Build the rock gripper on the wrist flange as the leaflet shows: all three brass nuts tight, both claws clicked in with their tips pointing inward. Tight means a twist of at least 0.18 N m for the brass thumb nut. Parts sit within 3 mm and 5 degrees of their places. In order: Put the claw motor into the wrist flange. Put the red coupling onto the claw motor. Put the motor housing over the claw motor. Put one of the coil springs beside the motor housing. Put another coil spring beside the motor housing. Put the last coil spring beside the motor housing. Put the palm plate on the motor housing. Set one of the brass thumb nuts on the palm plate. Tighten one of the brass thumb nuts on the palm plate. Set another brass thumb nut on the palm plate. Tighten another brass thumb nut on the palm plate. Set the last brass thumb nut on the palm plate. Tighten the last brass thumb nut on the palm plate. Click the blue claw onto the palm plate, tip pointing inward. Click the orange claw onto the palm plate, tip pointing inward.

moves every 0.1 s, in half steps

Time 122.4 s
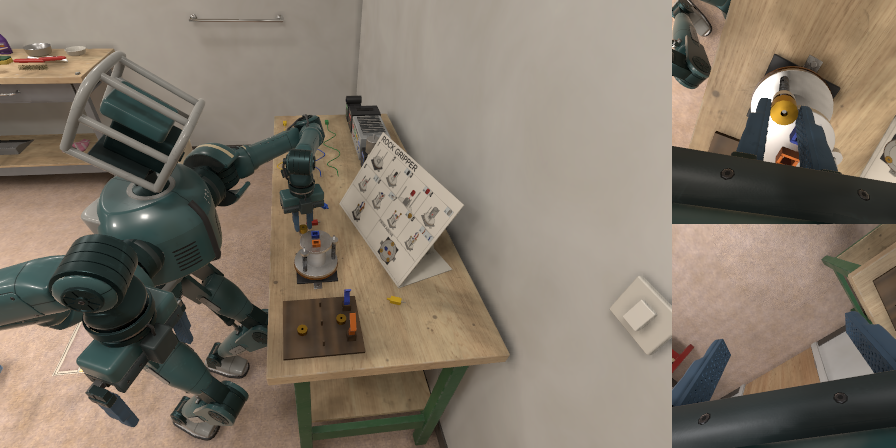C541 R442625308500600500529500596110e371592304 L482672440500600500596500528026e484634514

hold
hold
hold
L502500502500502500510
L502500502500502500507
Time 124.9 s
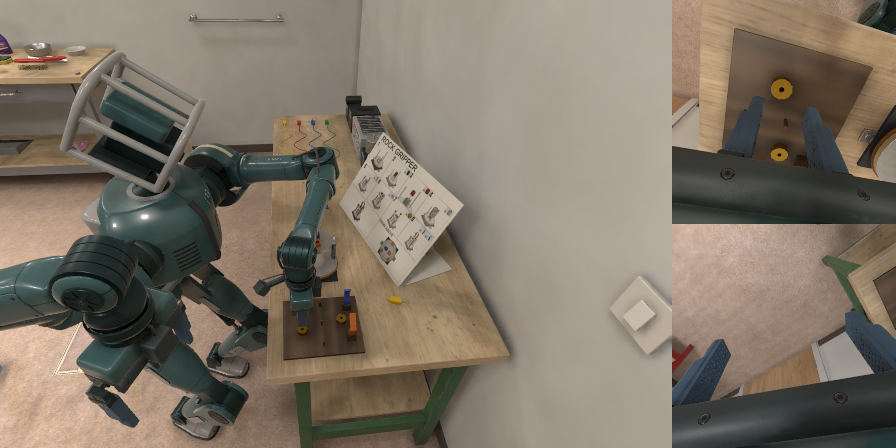C541 R442625308499600500529500596110e371592304 L485687375500600501486499599038e495627449

L502546498
L500530500
L500518500
hold
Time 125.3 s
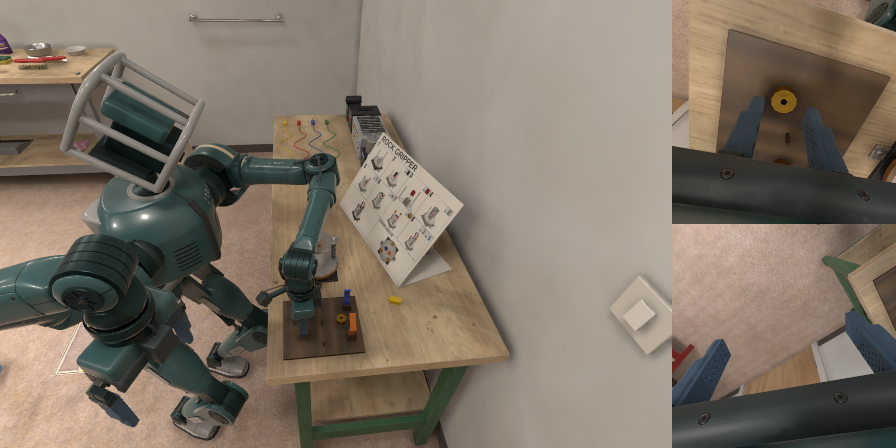C541 R442625308499600500529500596110e371592304 L485694375500600500485500599038e495631449

hold
hold
L500514500
L498526500
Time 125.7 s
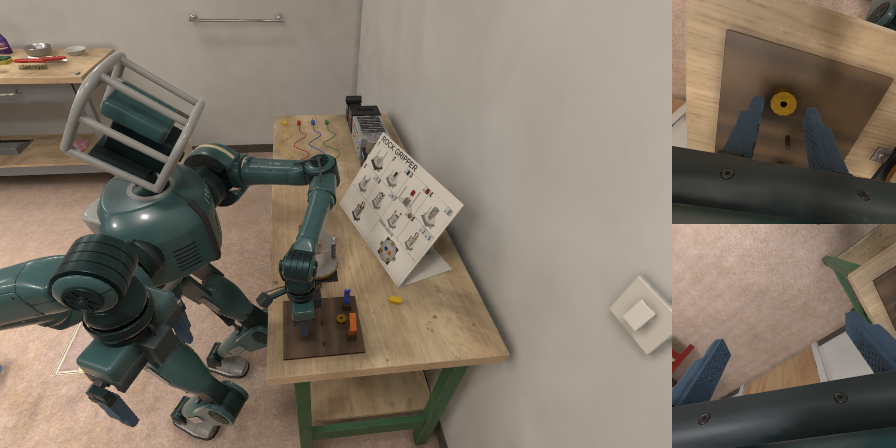C541 R442625308499600500529500596110e371592304 L485696375500600500485500599038e495631449

L498530500
L500522500
L500512500
hold
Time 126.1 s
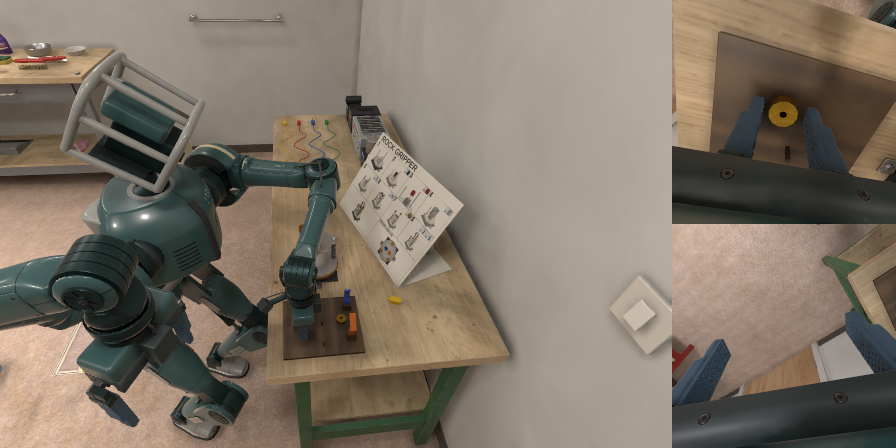C541 R442625308499600500529500596110e371592304 L485700375500600500485500599038e496634448

hold
L500500500500500500476
hold
hold
hold
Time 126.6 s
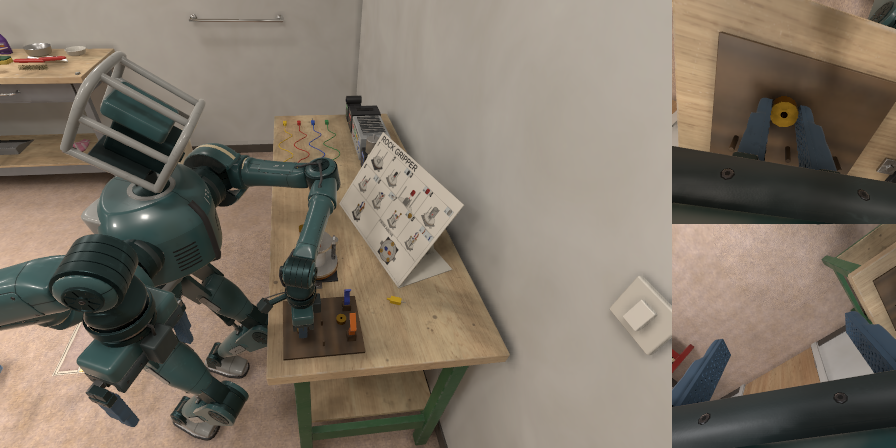C541 R442625308499600500529500596110e371592304 L485700375500600500485500599024e496634448

L500496500
L502476502500498500500
L503454510500492500500
L511444535500468500500
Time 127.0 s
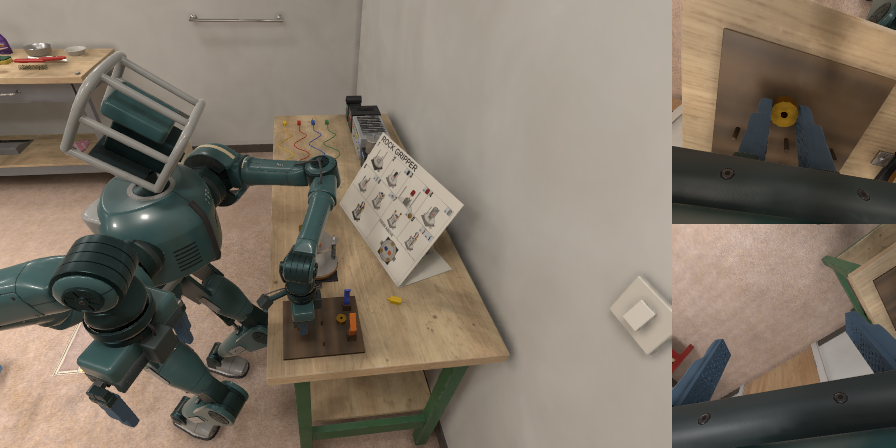C541 R442625308499600500529500596110e371592304 L485695375500600500483500599024e496632449

L521446562500446500500
L526450578500434500500
L528456582502430500500
L528458582502428500500e494464582
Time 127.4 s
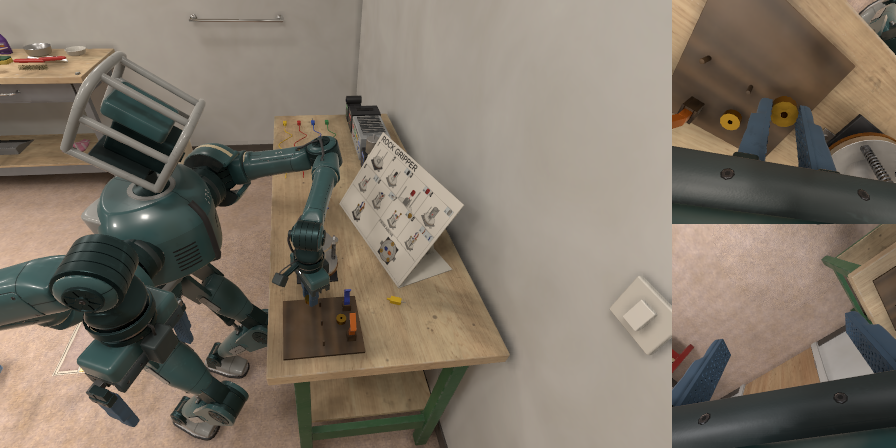C541 R442625308499600500529500596110e371592304 L490684390500600500443501582024e496625465

L528458580502430500500
L528458582500430500500
L526458580500430502500
L526458582500428500500
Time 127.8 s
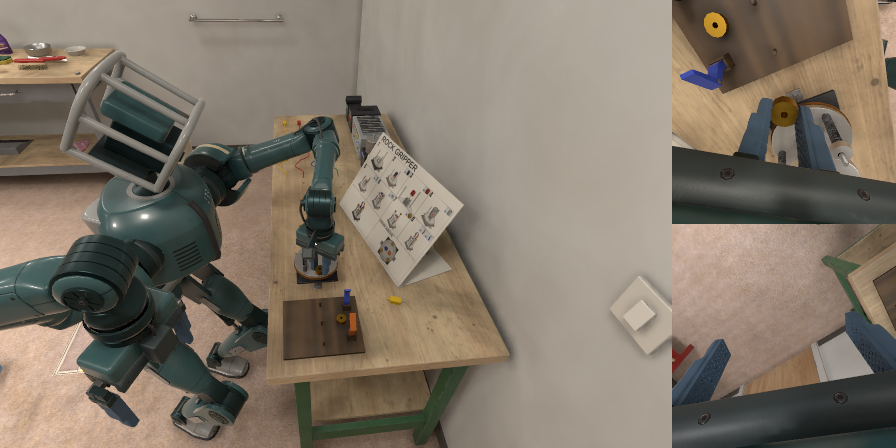C541 R442625308499600500529500596110e371592304 L495676407500600499410500544024e494619482

L528456582502428500500
L528458580502430500500
L526460578502432500500e469484566
L523464572502438500500e470486558
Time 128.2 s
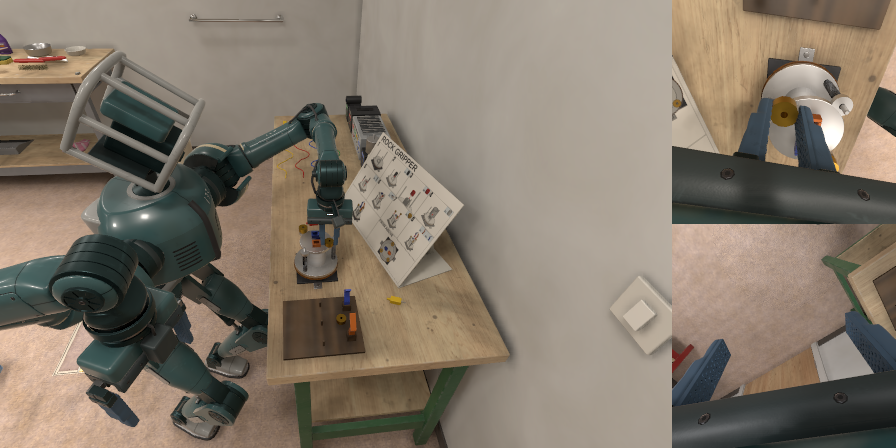C541 R442625308499600500529500596110e371592304 L501667424500600500400500494024e488616498

L521470562500448500500e472492548
L515494541500466500500
L506514521500482500500
L502522506
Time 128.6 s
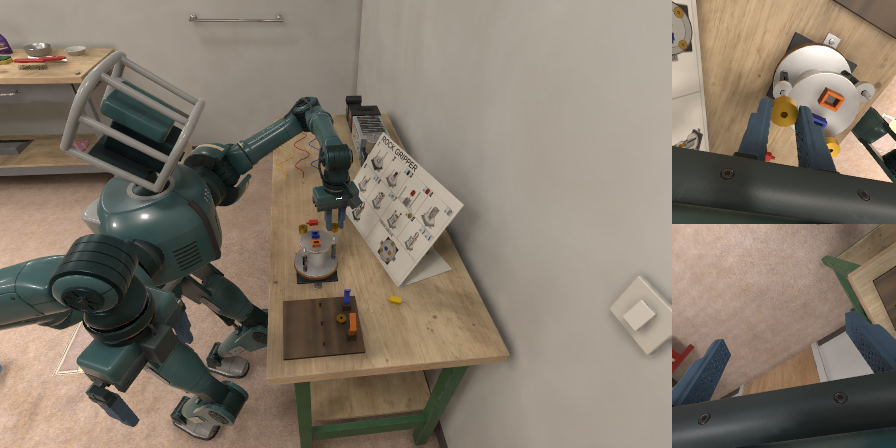C541 R442625308500600500529500596110e371592304 L504665433500600500405500467024e484616505

L502518500
L500510500
L500504500500500500500
hold
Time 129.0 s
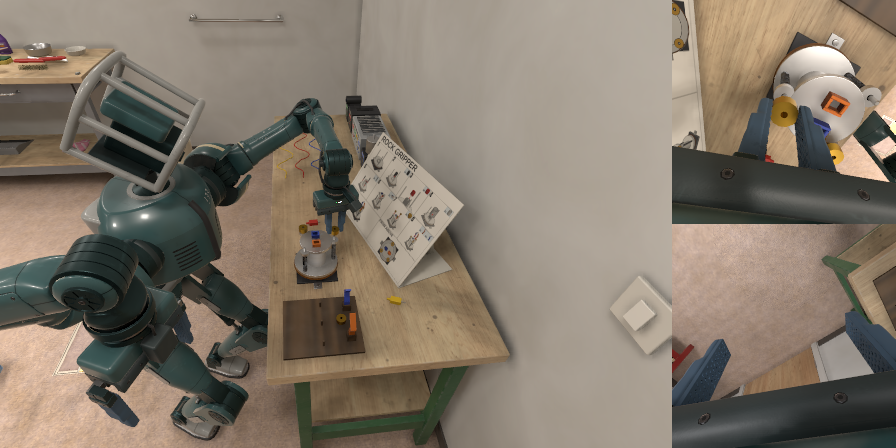C541 R442625308499600500529500596110e371592304 L504668433500600500406500467024e484617506

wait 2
L498502498
L498504498
L500508500
L500510500
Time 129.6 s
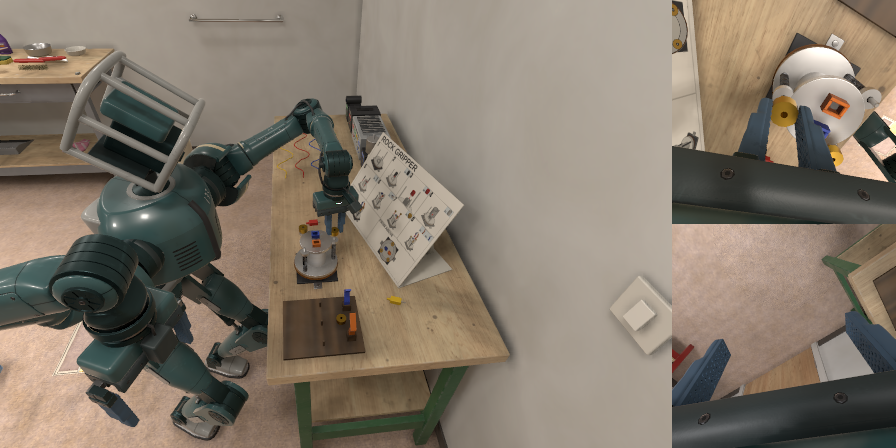C541 R442625308499600500529500596110e371592304 L504669433500600500406500467024e484618505

L500510500
L500510500
L500510500
L500510500
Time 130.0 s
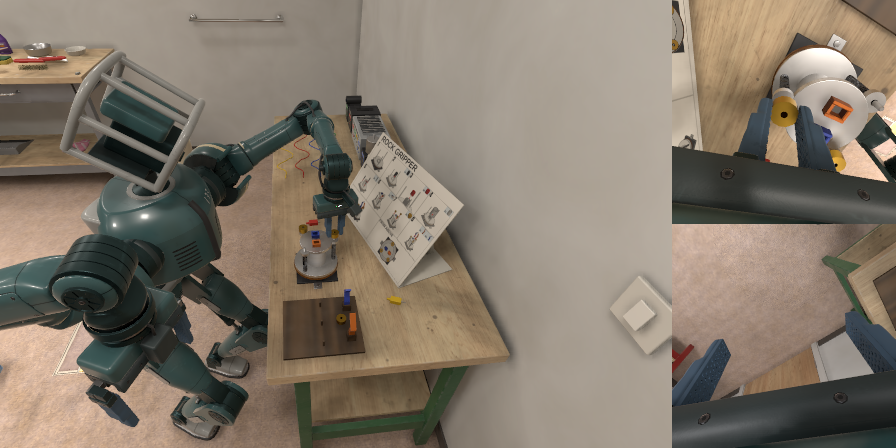C541 R442625308499600500529500596110e371592304 L504671433500600500406500467024e485619506

L500510500
L500508500
L500504500
hold
hold
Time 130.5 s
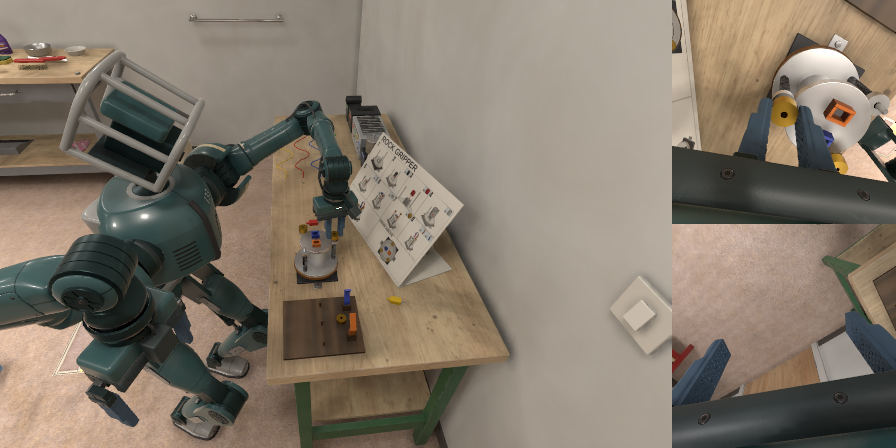C541 R442625308500600500529500596110e371592304 L504672433500600500406500467024e485619506

L500502500500546500500
L500502500500594500500
L500502500500618500500e504512500
L500502500500620500500
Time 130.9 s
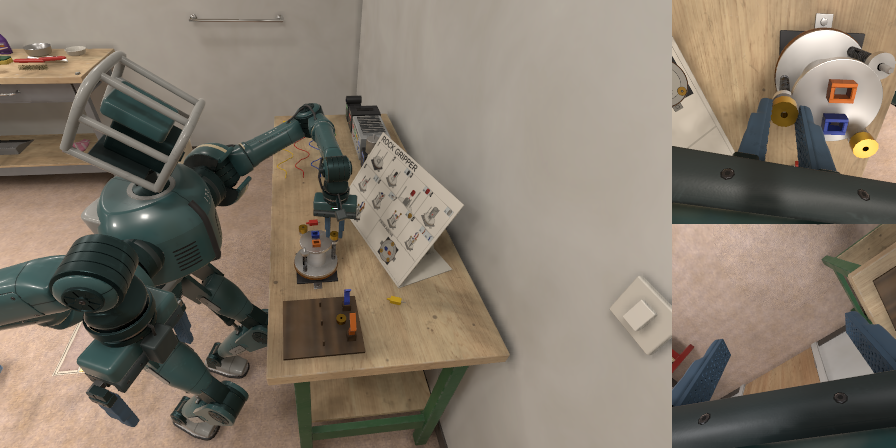C541 R442625308499600500529500596110e371592304 L504672433500600500402500519024e485621506

L500502500500620500500
L500502500500620500500e504512500
L500502500500618500500
L498502500500618500500
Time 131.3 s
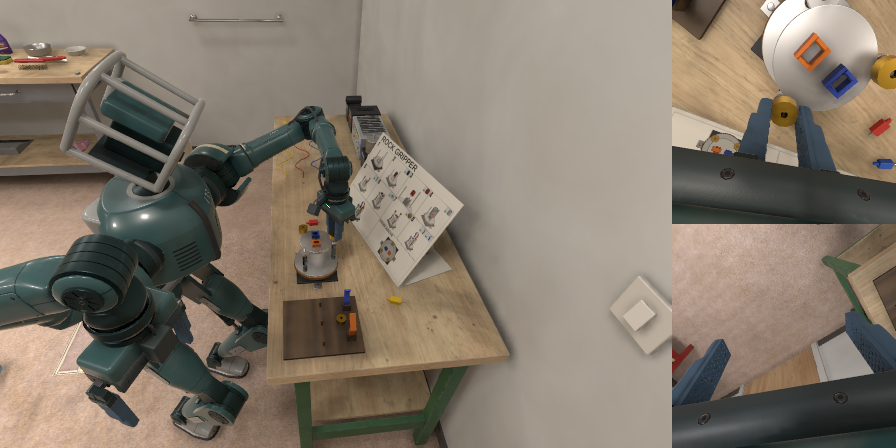C541 R442625308500600500529500596110e371592304 L504672433500600500450500586024e486624506

L498502500500620500500
L498502500500618500500e502508502
L498502500500620502500
L498502500500620502500
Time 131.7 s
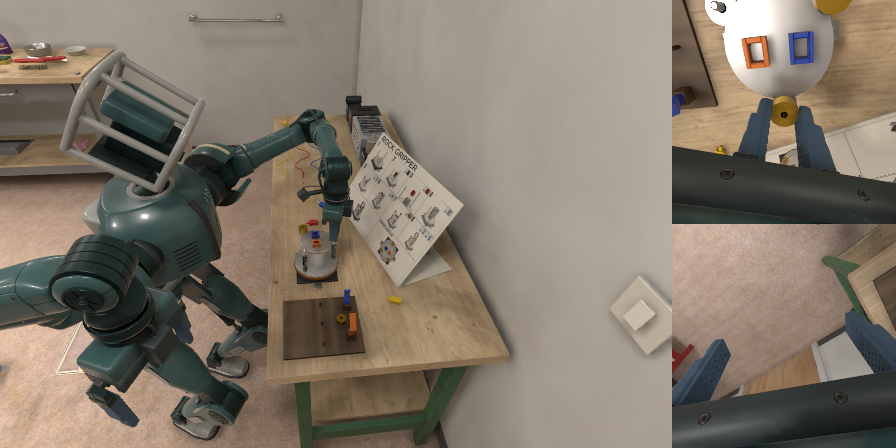C541 R442625308499600500529500596110e371592304 L504672433500600500532500595024e487626506

L498502502500620502500
L498502502500612500500e502510500
L498502502500572500500
L500502502500530502500
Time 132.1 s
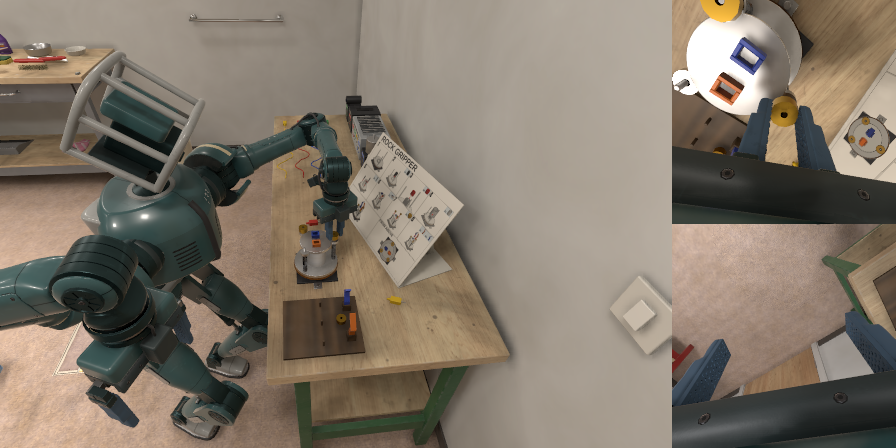C541 R442625308499600500529500596110e371592304 L504672433501600500587499550024e488628505

hold
hold
L500502502500448500510
L500502502500398500509
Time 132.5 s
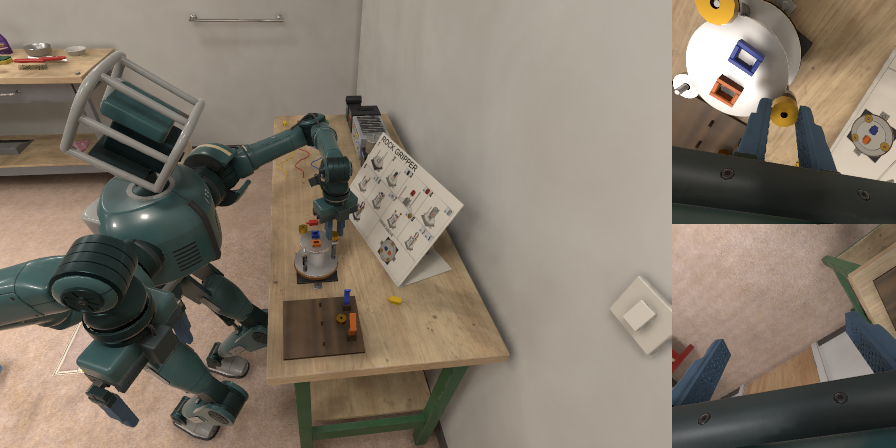C541 R442625308499600500529500596110e371592304 L504672433500600500582500557029e488629505

L500500500500374500500e496486502
L500498500500376500500
L500498500500376500500
L500500500500374500500e494482502
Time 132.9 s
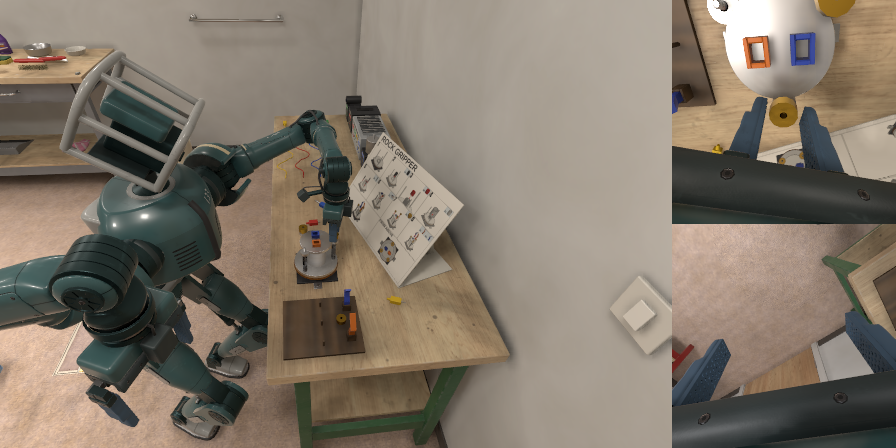C541 R442625308499600500529500596110e371592304 L504672433500600500507500600032e487626506

L500500500500376500500
L500500500500376500500
L500500500500376500500
L500500500500374500500e496486498
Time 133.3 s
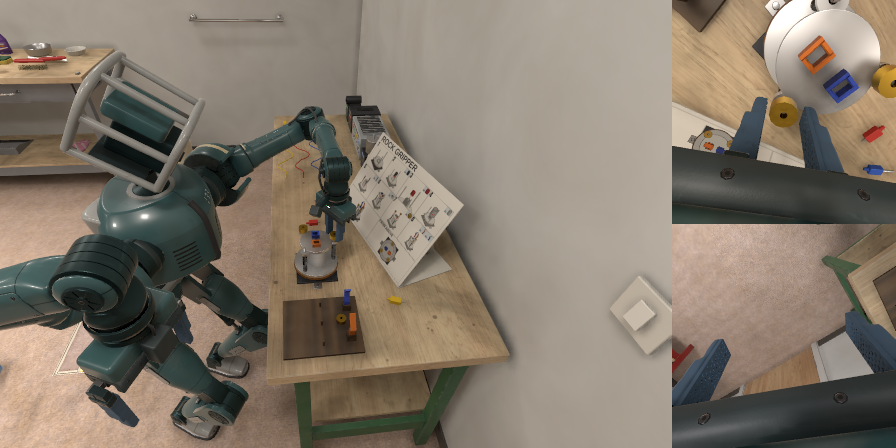C541 R442625308499600500529500596110e371592304 L504673433500600500427500568032e486623506

L500500500500376500500
L500500500500376500500e494482500
L500500500500376500500
L500500500500374500500
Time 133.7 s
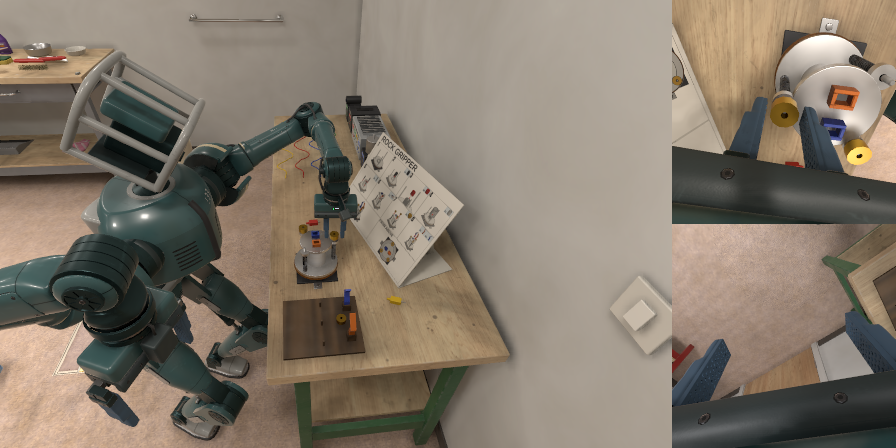C541 R442625308499600500529500596110e371592304 L504672433500600500401500486032e485620506

L500500500500374500500e492480499
L500500500500376500500
L500498500500374500500
L500500500502376500500
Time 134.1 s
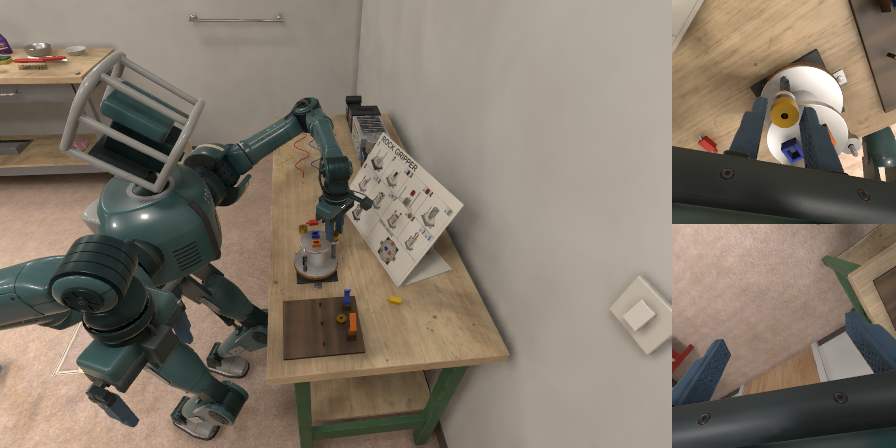C541 R442625308499600500529500596110e371592304 L504672433500600500449500414032e484617506

L500500500502376500500e494480496
L500500498500374500500
L500500500500376500500
L500500500500376500500e490480495
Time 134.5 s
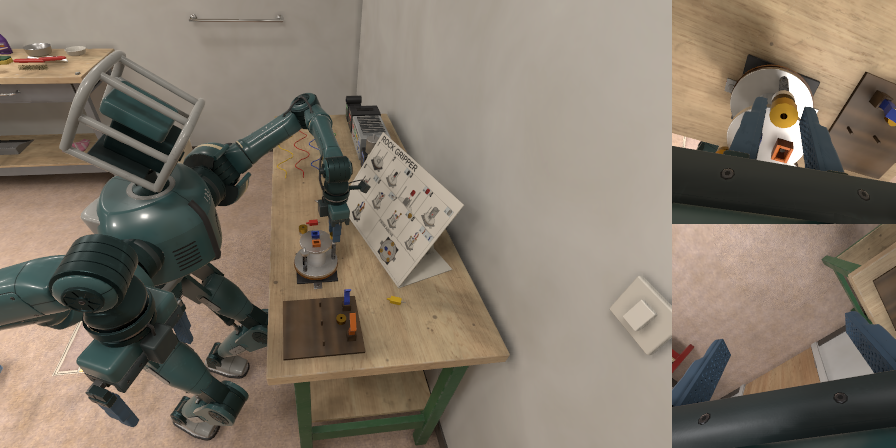C541 R442625308499600500529500596110e371592304 L504673433500600500534500406032e483613505

L500500500500374500500
L500498500500392500482
L500500500500474500500
L500500500500566500500
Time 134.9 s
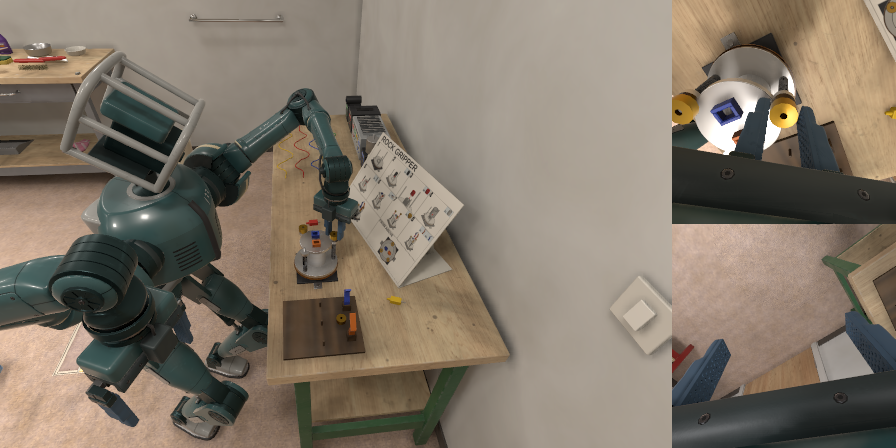C541 R442625308500600500529500596110e371592304 L504672433500600500583500445026e481610504

L500500500500616500500e508514503
L500500500500626500500
L500500500500626500500
L500500500500626500500
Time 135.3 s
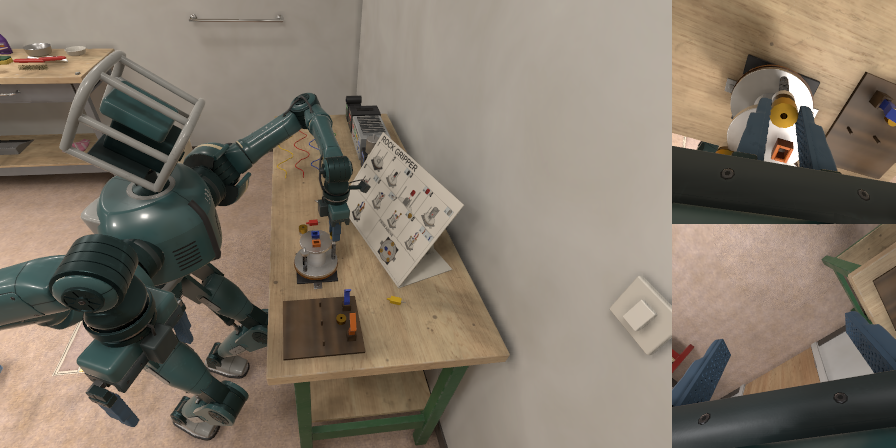C541 R442625308499600500529500596110e371592304 L504672433500600500513500401025e483614505

L500500500500626500500e506516502
L500500500500626500500
L500500500500626500500
L500500502500626500500e504514504
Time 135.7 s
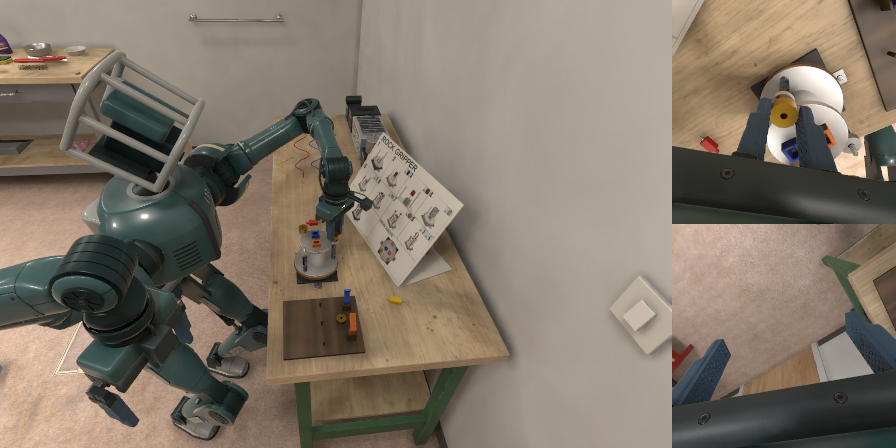C541 R442625308499600500529500596110e371592304 L504672433500600500430500428025e485618505

L500500502498624500500
L500500502500626500500
L500500502500626500500
L500500502500626500500e504512500
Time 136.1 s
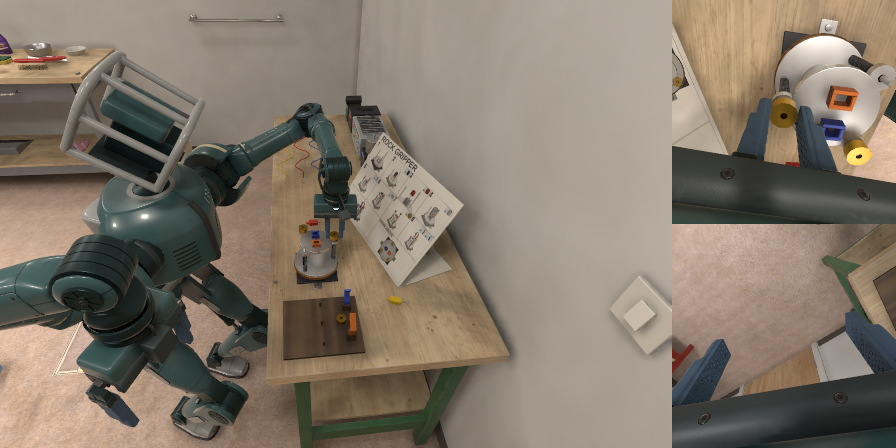C541 R442625308499600500529500596110e371592304 L504672433500600500400500509025e486622506

L500500502500626500500
L500500502500626500500
L500500502500626500500e504512500
L500500502500626500500
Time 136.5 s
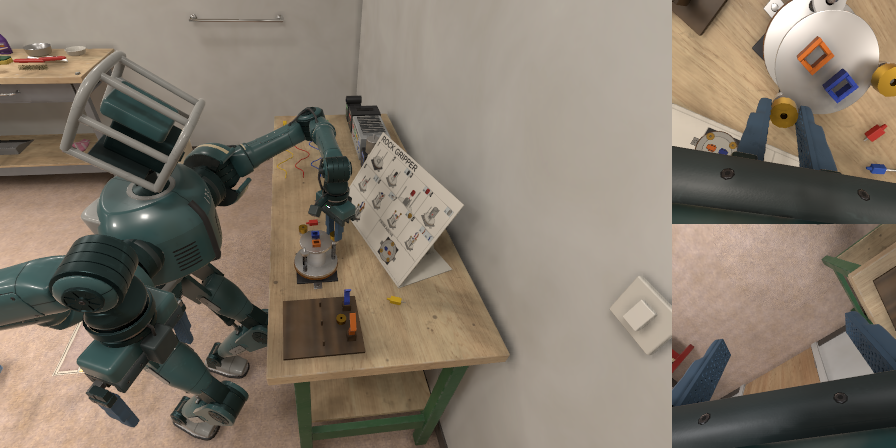C541 R442625308499600500529500596110e371592304 L504672433500600500445500584025e486624506

L500500502500626500500
L500500500500624500500e502508500
L500500500500626500500
L500500500500626500500
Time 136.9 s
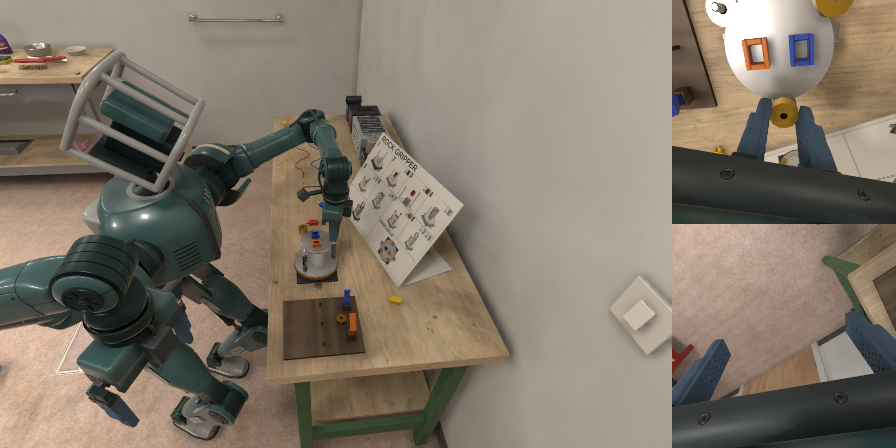C541 R442625308500600500529500596110e371592304 L504672433500600500531500595025e487626506

L500500500500626500500
L500500500500618500500e502508500
L500500500500578500500
hold
